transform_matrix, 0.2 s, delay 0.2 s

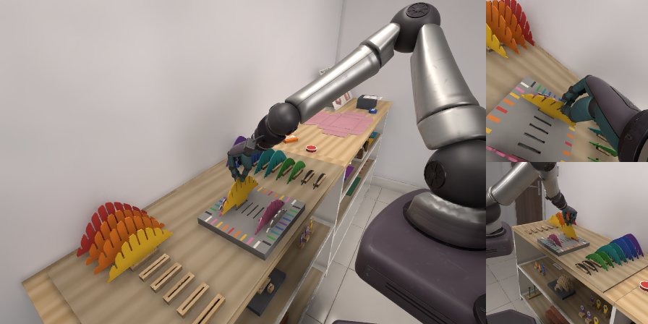R 517 148 140, 8 2 -100, 95 29 8, 0, tips 15 40 124, 23 53 125, 6 52 125, -10 43 56, -22 42 51. Base. Camera 14 503 524, 71 -52 -48, -61 -79 -5
matrix: -0.293 0.953 0.076 0.517 0.956 0.292 0.023 0.148 0.000 0.080 -0.997 0.140; gripper: 0.000; thumb: 0.015 0.040 0.124; index: 0.023 0.053 0.125; middle: 0.006 0.052 0.125; ring: -0.010 0.043 0.056; little: -0.022 0.042 0.051
base: 0.000 0.000 0.000

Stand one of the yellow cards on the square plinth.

matrix: -0.284 0.955 0.089 0.518 0.959 0.283 0.017 0.149 -0.008 0.090 -0.996 0.133; thumb: 0.017 0.056 0.117; index: 0.022 0.046 0.122; middle: 0.005 0.044 0.121; ring: -0.010 0.044 0.056
